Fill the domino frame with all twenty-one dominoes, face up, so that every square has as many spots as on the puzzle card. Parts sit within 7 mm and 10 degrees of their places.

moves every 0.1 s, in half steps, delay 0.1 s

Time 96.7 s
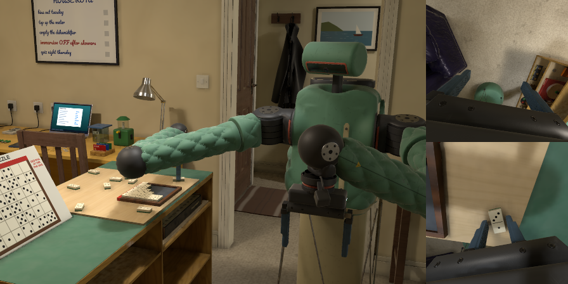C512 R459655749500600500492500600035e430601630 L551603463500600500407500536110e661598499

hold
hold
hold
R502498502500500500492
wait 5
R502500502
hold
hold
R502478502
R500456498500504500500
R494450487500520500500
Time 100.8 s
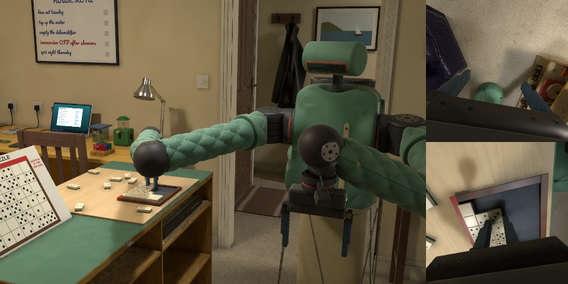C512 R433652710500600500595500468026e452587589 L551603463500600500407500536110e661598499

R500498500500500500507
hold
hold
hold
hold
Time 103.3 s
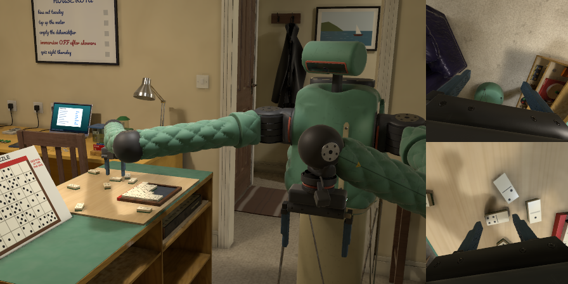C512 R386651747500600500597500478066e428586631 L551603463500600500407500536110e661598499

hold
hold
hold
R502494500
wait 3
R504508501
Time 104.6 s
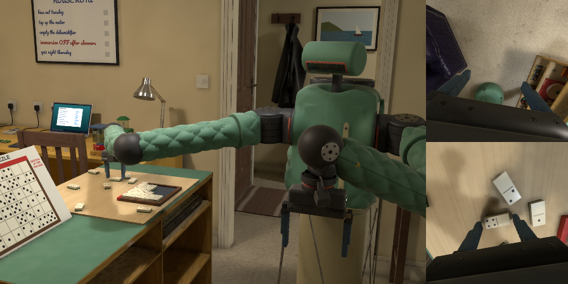C512 R386655747500600500597500478066e428588631 L551603463501600500407500536110e661598499

hold
R502496500500498502481
hold
R502496502500500500500
hold
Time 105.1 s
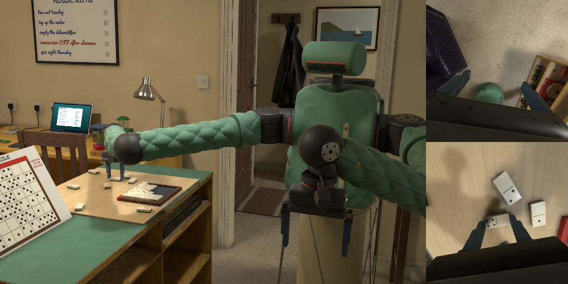C512 R386655747500600500598500478053e428588630 L551603463500600500407500536110e661598499

hold
R502496502500500500492
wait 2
R502474500
R506454497
R524450488500502500500
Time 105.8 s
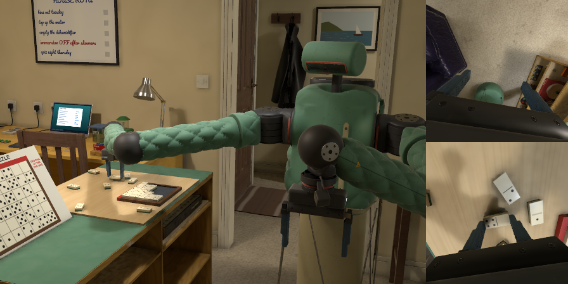C512 R386650747500600500598500478053e428587630 L551603463501600500407500536110e661598499

R545456479500504500500
R573470460498506500500e525500439
R595484447498506500500
R610492438500506500500
R617496435500508498500
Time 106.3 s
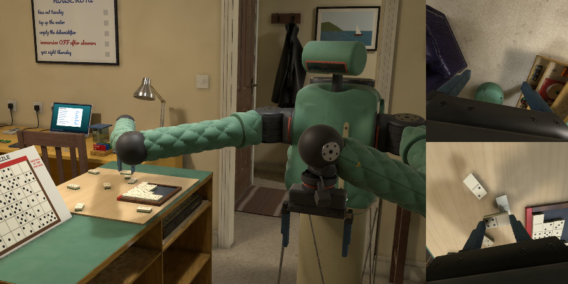C512 R407644735499600500596501473053e435585615 L551603463501600500407500536110e661598499

R616502437500508498500e549510413
R610506440500508498500e550512419
R590508452500506498500e544512434
R563510466500504498500e535508452
R536512484
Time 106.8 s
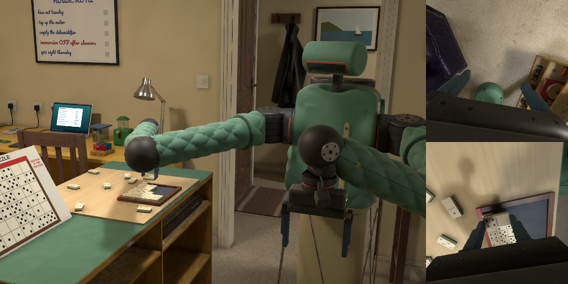C512 R432646721499600501595501468053e445586598 L551603463500600500407500536110e661598499

R515512496
R504508499
R502504500
hold
hold
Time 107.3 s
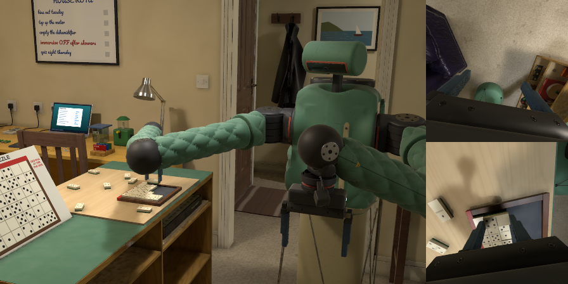C512 R433648720500600500595500467053e445586597 L551603463501600500407500536110e661598499

hold
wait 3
R500496502
hold
R503498504
hold
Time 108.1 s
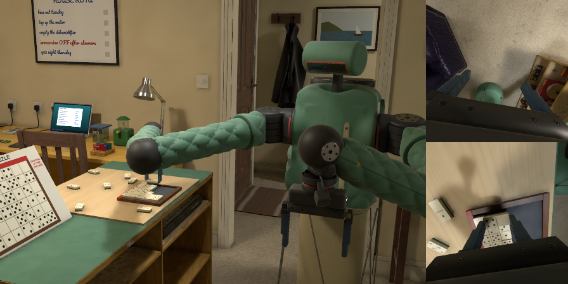C512 R433648720500600500595500467053e445586598 L551603463500600500407500536110e661598499

hold
R502496500
R502500502
R503508504
R500510502
R498506498
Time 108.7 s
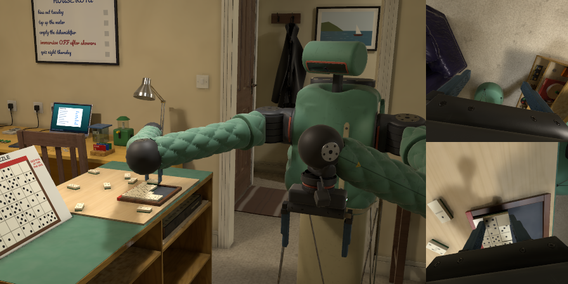C512 R433650721500600500595500467053e445587598 L551603463500600500407500536110e661598499

R498504498
R500506500
R502504502
R502500500
R500498500498500500514
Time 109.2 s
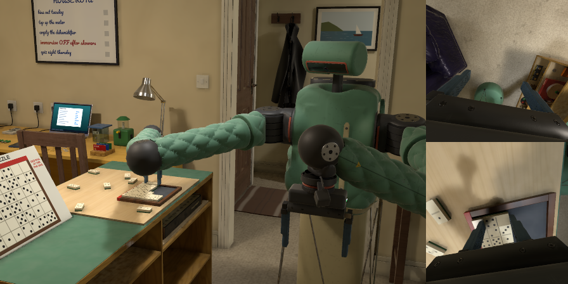C512 R433652720500600500595500467053e445588598 L551603463500600500407500536110e661598499

R500498502498500500507
R502498502500500500500
hold
hold
hold
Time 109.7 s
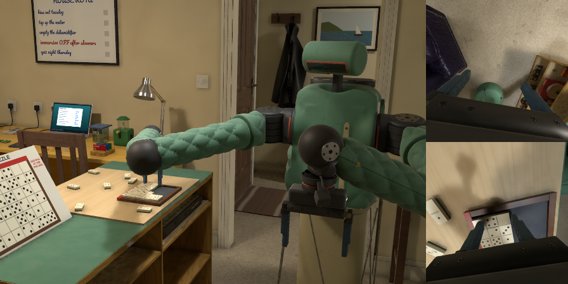C512 R432652720500600500595500467060e445587598 L551603463500600500407500536110e661598499

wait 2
R502484502
R499472504500500500479
R483468519500496500500
R461474534500492500500
R434486557500490500500
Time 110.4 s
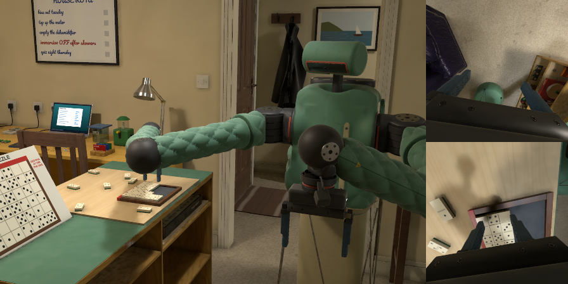C512 R430647723500600500595500469039e442586601 L551603463500600500407500536110e661598499

R416498574498486500500e460510567
R415506576498486500500e462514567
R423512567500488502500e471512557
R450512544500492502500e483512535
R477510522500496502500
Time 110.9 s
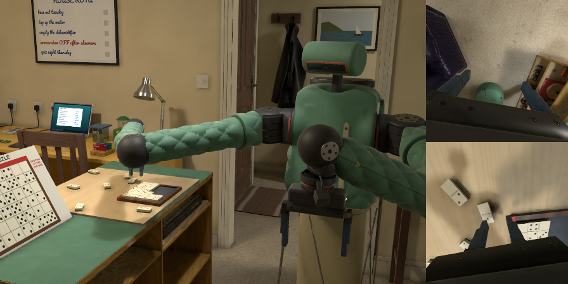C512 R408649740501600499598499480039e432587620 L551603463501600500407501536110e661598499

R493508507
R500504502
hold
hold
hold
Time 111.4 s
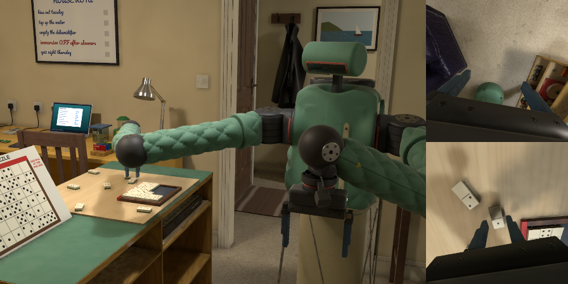C512 R407651741500600500598500481039e432588621 L551603463500600500407500536110e661598499

hold
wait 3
R502496500
hold
hold
hold
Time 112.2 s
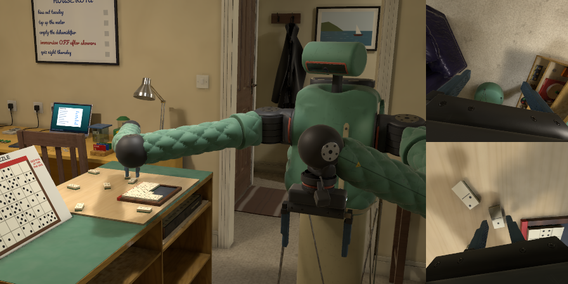C512 R407651741500600500598500481039e432588621 L551603463500600500407500536110e661598499

R502508502
R502518502
R502518502
R502512502
hold
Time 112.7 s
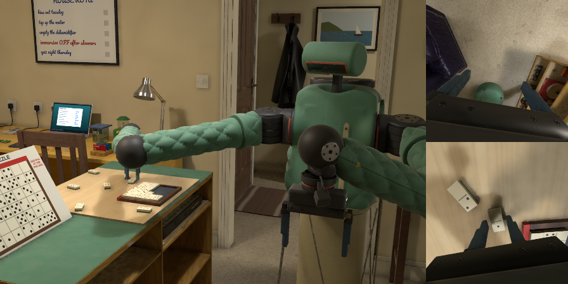C512 R407655741500600500598500481039e432589621 L551603463501600500407500536110e661598499

hold
R502496500500498500481
hold
hold
hold
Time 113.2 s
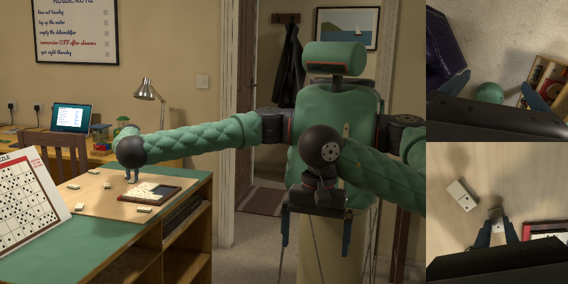C512 R407655741500600500598500482026e432589621 L551603463500600500407500536110e661598499

hold
R502496502500500500492
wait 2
R502476502
R506454497500498502500
R515450481500486502500
R529458463500472500500
R545470438500452498500e539506425
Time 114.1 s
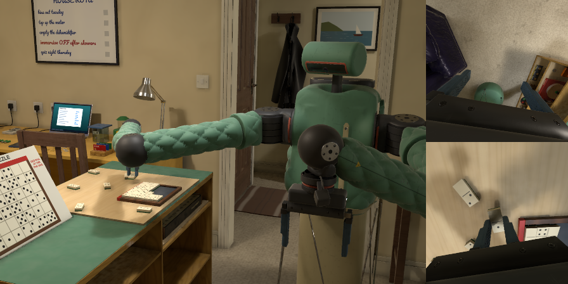C512 R409647738499600500599501489026e434586616 L551603463500600500407500536110e661598499

R560482418500436500500e554516406
R568492406500428500500
R573496399500422498500
R574498401500422498500
R574500401500422498500
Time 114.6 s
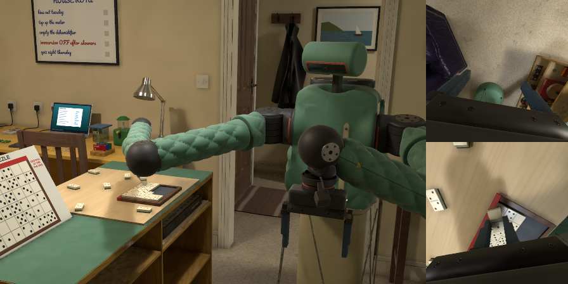C512 R425644715500600501586500550026e451589590 L551603463501600500407500536110e661598499

R574502401498422498500e601524395
R567504411498430500500
R553508427498442500500
R539510449500458498500
R520512475500478498500
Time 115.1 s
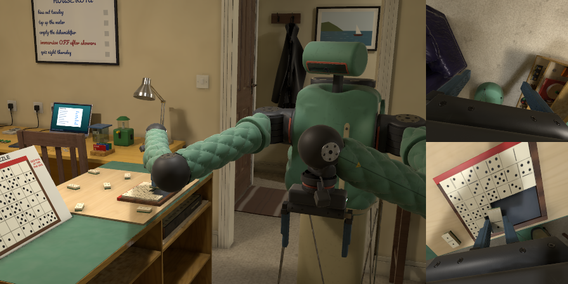C512 R442646691499600500539500592026e473594570 L551603463500600500407500536110e661598499

R509510493
R502506500
R502502500
hold
R502498502
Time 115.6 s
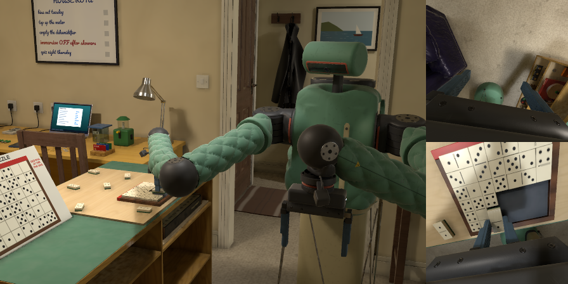C512 R444648688500600500533500594026e475595569 L551603463501600500407500536110e661598499

hold
hold
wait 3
R503496504
hold
hold
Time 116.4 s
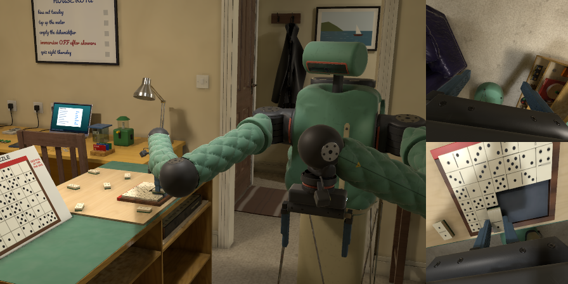C512 R444649689500600500533500594026e474595569 L551603463500600500407500536110e661598499

hold
R502504500
R502512500
R500514500
R498510500
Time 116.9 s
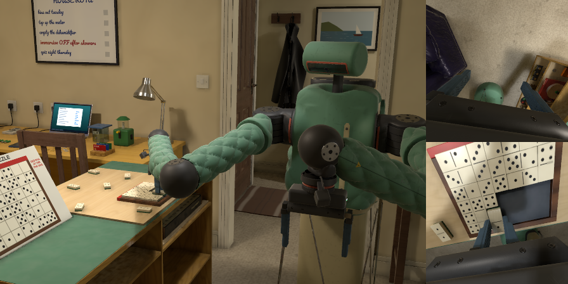C512 R444651689500600500533500594026e475596569 L551603463500600500407500536110e661598499

R498506500
R500500500500500500515
R500498500500500500507
hold
hold
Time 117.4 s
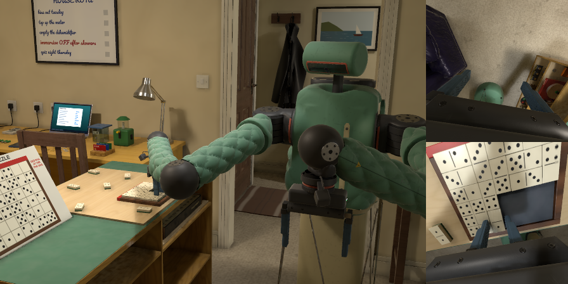C512 R443652688500600500533500594033e475597569 L551603463500600500407500536110e661598499

hold
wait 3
R502484502
R501472506500500502506
R487468518
R471472533500502500500
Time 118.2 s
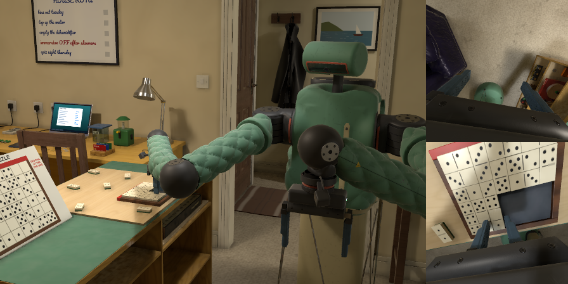C512 R443649689499600500533500594038e473595570 L551603463500600500407500536110e661598499

R448482555500504500500
R427490574500506500500
R416494586500506500500
R415496588500506500500
R413496589500506502500
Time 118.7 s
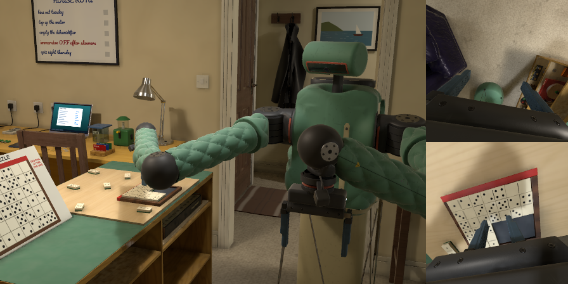C512 R424646707500600500537500593039e453593589 L551603463501600500407500536110e661598499

R413496589500506502500e440506580
R415496588500506502500e444510584
R411496591500506502500
R411496589500506502500
R412496587500506502500
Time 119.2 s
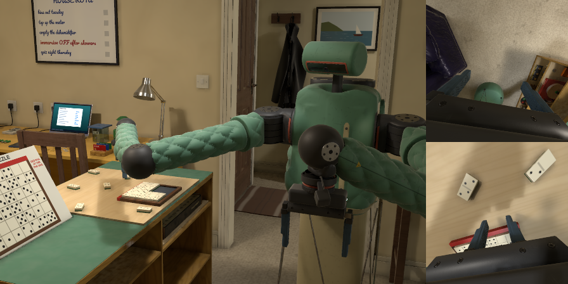C512 R400646731501600500543500590039e435593615 L551603463500600500407500536110e661598499

R413496589500506502500e460504591
R413496589500506502500
R413496589500506502500
R412498587501506504500
R412500587501508504500
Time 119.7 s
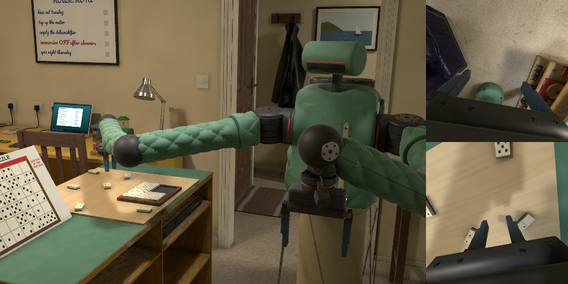C512 R375646754501600499548500588039e424590644 L551603463500600500407500536110e661598499

R412502587500508502500e480500606
R423508579e487506599
R435512565500504502500
R460512539
R481510519
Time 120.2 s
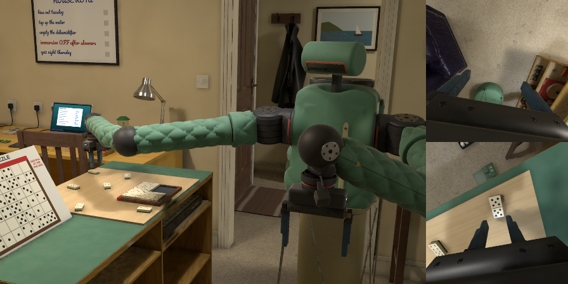C512 R355649775501600499553500585039e420589669 L551603463500600500407500536110e661598499

R495508505
R500504500
hold
R502498502
hold
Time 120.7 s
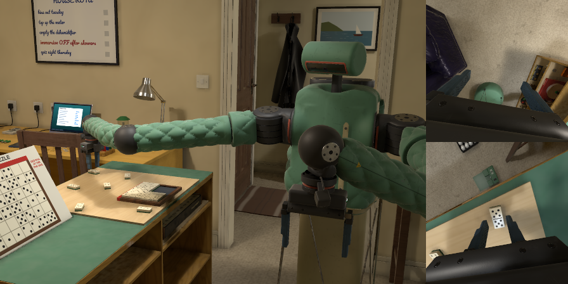C512 R353651776500600500553500585039e420589671 L551603463500600500407500536110e661598499

hold
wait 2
R502496500
hold
R502496500
hold
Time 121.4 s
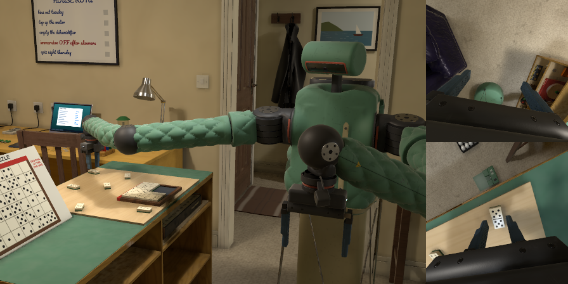C512 R353651776500600500553500585039e420589670 L551603463500600500407500536110e661598499

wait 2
R502506500
R502516500
R502518502
R502512502
hold
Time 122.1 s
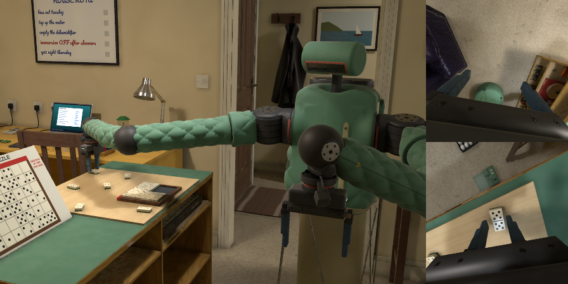C512 R353654776500600500553500585039e420590671 L551603463500600500407500536110e661598499

hold
R504496501500502502481
hold
R502496500500500500500
hold
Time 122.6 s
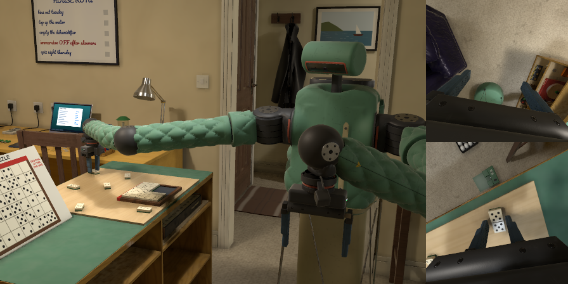C512 R353655776499600500553501585026e420590670 L551603463500600500407500536110e661598499

R502496502
R502496502500500500492
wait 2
R504474501
R506454497
R520448485500498500500
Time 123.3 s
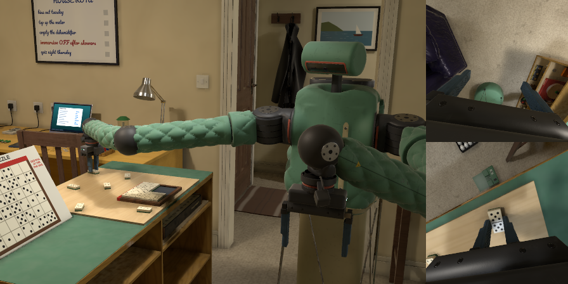C512 R353652776500600500553500585026e420589670 L551603463501600500407500536110e661598499

R539456466500496500500
R566470443500496500500e510514411
R585484424500494500500
R598492414500492498500
R603496409500494498500
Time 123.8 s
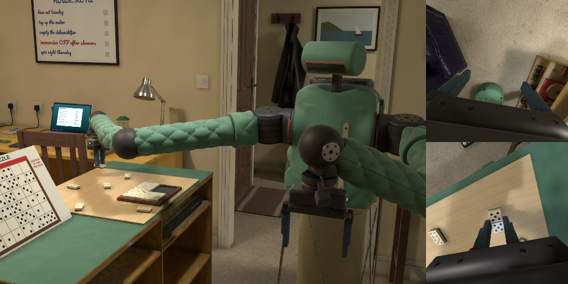C512 R369644761498600501549500587026e424590645 L551603463501600500407500536110e661598499

R605500409500494498500e538516379
R603498409499492496500e543522386
R605498407497492496500e549518385
R605498407498492498500e555514386
R605498409500492498500
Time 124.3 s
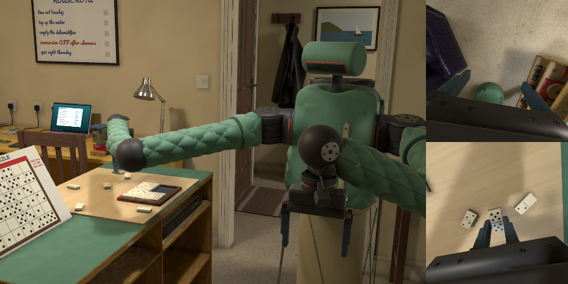C512 R396644736499600500543500590026e435593615 L551603463501600500407500536110e661598499

R607498408500492498500
R607500406500492498500
R605500407500494498500e581512394
R601502411500494498500e587514395
R598504416498492498500e588508401
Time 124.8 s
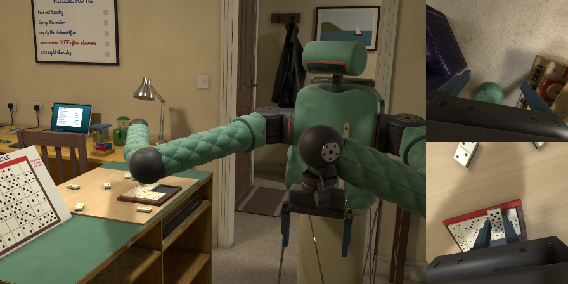C512 R424644711499600501537500593026e454594588 L551603463500600500407500536110e661598499

R580508431498494498500e579508421
R557512451500496498500
R530512475
R513512492
R504508499
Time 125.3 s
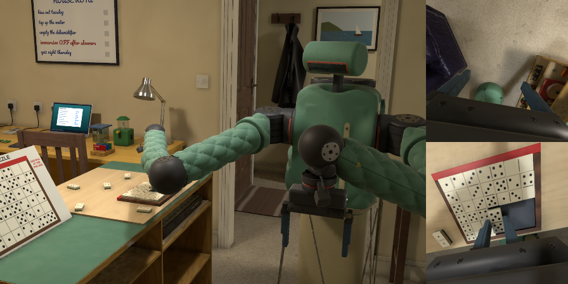C512 R440647697500600501533500594026e466596576 L551603463500600500407500536110e661598499

R502502502
R504498501
hold
hold
hold
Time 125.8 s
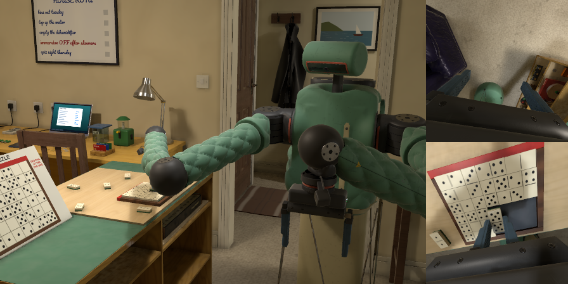C512 R440648697500600501533500594026e466596576 L551603463500600500407500536110e661598499

hold
hold
R503498504
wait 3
R502504502
R501512504
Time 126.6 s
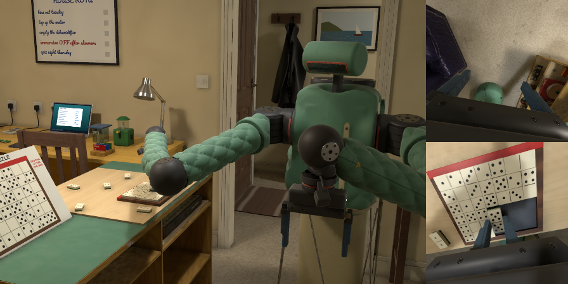C512 R440649697500600501533500594026e466597576 L551603463500600500407500536110e661598499

R498514502
R496512501
R498506498
R500500498498500500514
R500498500498500500507
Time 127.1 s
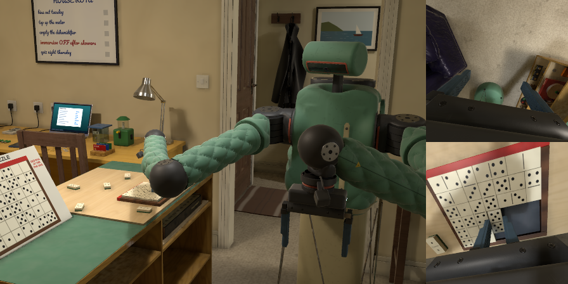C512 R439652697500600500533500594026e466598577 L551603463500600500407500536110e661598499

hold
hold
hold
hold
hold
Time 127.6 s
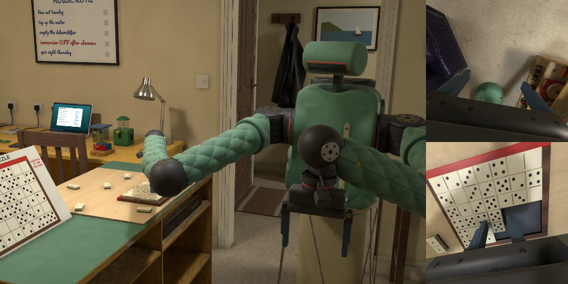C512 R439652697500600500533500594033e466598577 L551603463500600500407500536110e661598499

hold
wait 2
R502484502
R498472498500500500533
R480468489500496502500
R458472476503492504500
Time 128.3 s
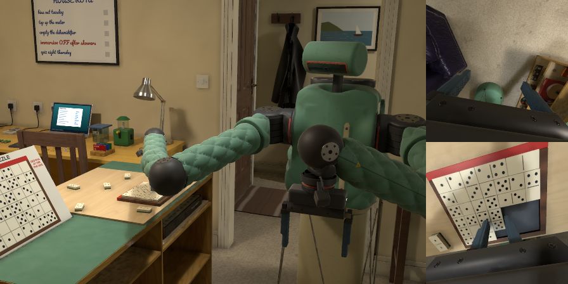C512 R438649697500600500533500594048e466595576 L551603463500600500407500536110e661598499

R427482459503486506500
R400488445502482510500
R387492435502480512500
R382494433502478514500
R380496434502478516500
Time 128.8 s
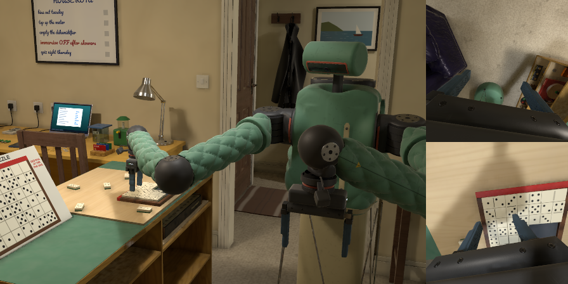C512 R413646682493600502518500598066e473594570 L551603463501600500407500536110e661598499

R378496432501478516500
R378498432500478514500
R382502433500478512500
R393508440500480510500
R414512453499484506500
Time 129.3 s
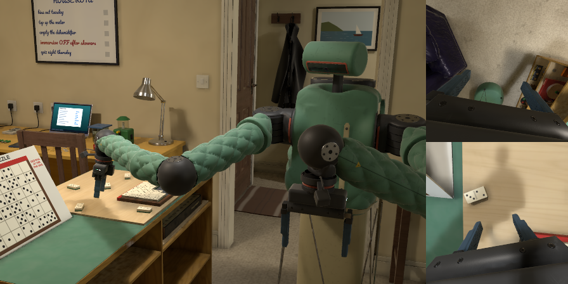C512 R381647664481598500497500600066e473594571 L551603463500600500407500536110e661598499

R447512470499490504500
R473512484
R491506497498498502500
R498502502
R502500502
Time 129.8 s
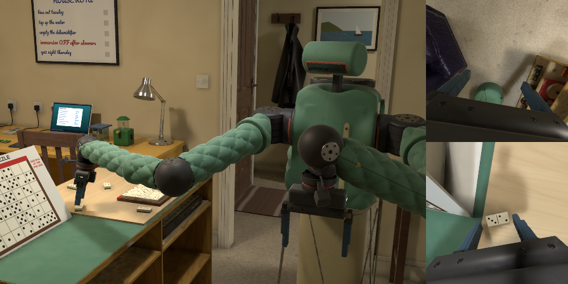C512 R370650658479598498491500600066e471595572 L551603463500600500407500536110e661598499

hold
hold
hold
R503508504
R503518504
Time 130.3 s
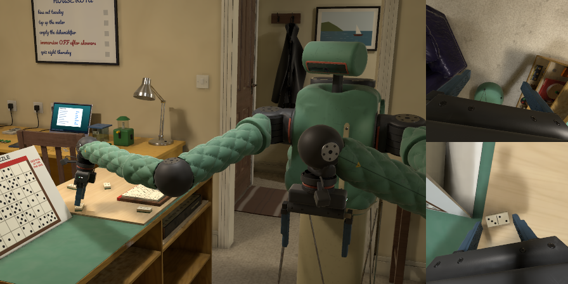C512 R370651658479598498491500600066e471596572 L551603463500600500407500536110e661598499

R502516502
R502510500
hold
R502498502
R502496502500500500481
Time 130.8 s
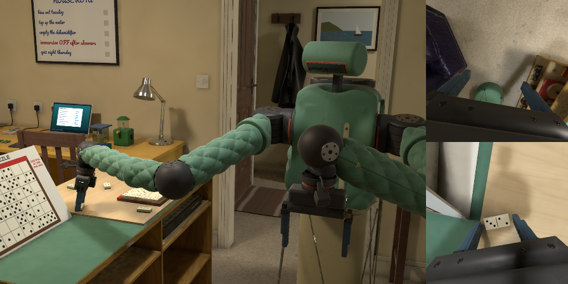C512 R370655658479598498491500600066e471598572 L551603463500600500407500536110e661598499

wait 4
R502496502500500500492
hold
hold
R502474502
R507454503500498502500
